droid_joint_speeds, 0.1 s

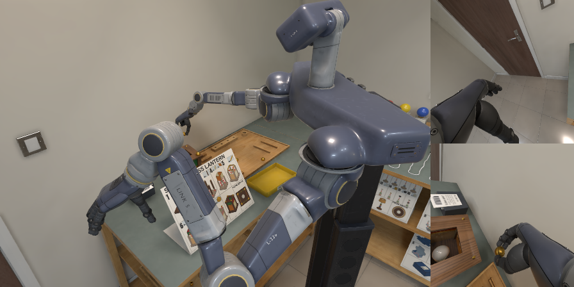R joints 82 75 -87 42 94 -47 -28, 461 -695 255, 0 0 -100, 95 -31 0, 18, tips 15 32 124, 24 63 125, 6 66 125, -10 43 56, -22 42 51. L joints 28 69 -32 98 36 -115 25, 535 209 505, 0 0 -100, -100 0 0, 96, tips 15 12 123, 21 -106 124, 4 -106 125, -13 -107 122, -28 -104 102. Torso joints 722. Base. Camera 338 689 963, -3 -87 -49, -100 6 -4

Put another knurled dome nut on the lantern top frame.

[-0.57, -0.01, 0.20, -0.35, 0.41, -0.40, -1.08, 0.97, 0.000, 0.000, 0.000, 0.000, 0.000, 0.000, 0.000, 0.000, 0.000, 0.000, 0.000, 0.000, 0.000, 0.000, 0.000, 0.00, 0.00, 0.00, 0.00, 0.00, 0.00, 0.00, 0.00, 0.000, 0.000, 0.000, 0.000, 0.000, 0.000, 0.000, 0.000, 0.000, 0.000, 0.000, 0.000, 0.000, 0.000, 0.000, -0.001, 0.000, 0.000, 0.00]
